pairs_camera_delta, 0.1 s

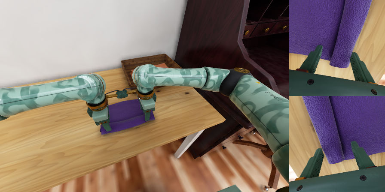R 2 81 504, -1 71 70, -31 -67 68, 59. L -165 118 468, 2 71 71, 30 67 -68, 59. Base. Head -14 46. Camera 1239, 0 -70 -72

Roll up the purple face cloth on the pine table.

R: position x=+5 y=+8 z=-4 rotation rx=+2.4 ry=-0.3 rz=+0.4 grip=+2 | L: position x=+5 y=+9 z=-6 rotation rx=+2.5 ry=-0.7 rz=+0.7 grip=+3 | base forward=+0 left=+0 turn_left=+0.0 | head pan=+0.1 tilt=+0.0
